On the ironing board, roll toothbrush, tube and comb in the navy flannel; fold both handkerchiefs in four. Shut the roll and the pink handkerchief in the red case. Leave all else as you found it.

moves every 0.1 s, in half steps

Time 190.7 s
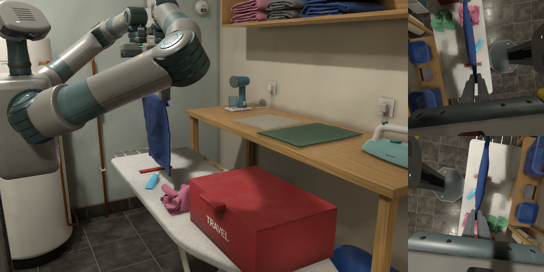C515 R466549540494599512590500545008e484513454 L442549589506599488411500455009e388497665

L491480496
R493488498
hold
hold
hold
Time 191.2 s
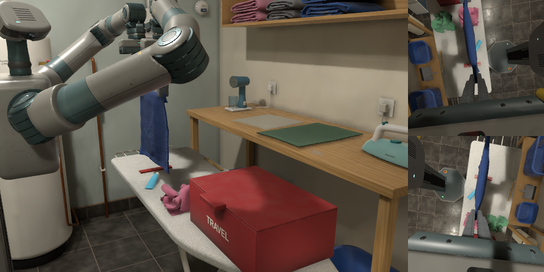C515 R465546539494599512589500545008e483511454 L441547588506599488411500455009e388496664

hold
hold
hold
hold
hold
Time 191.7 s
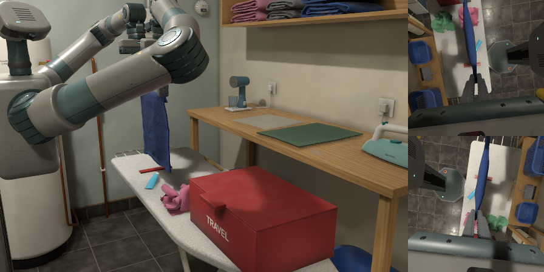C515 R465546539494599512589500545008e483511454 L441547588506599488411500455009e388496664

hold
hold
hold
hold
hold
